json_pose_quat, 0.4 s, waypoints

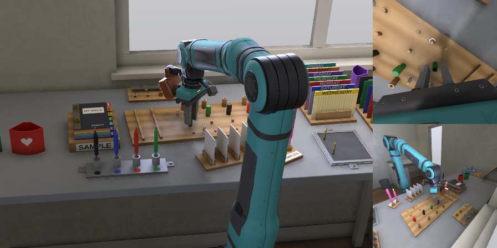R 471 222 40, 0 0 -100, -92 38 0, 26. Camera -1189 -23 1047, 84 13 -52, 17 -98 3
{"arm": {"position": [0.471, 0.222, 0.040], "rotation": [0.000, 0.555, -0.832, 0.000], "gripper": 0.026}}

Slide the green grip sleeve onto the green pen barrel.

{"arm": {"position": [0.472, 0.222, 0.039], "gripper": 0.000}}
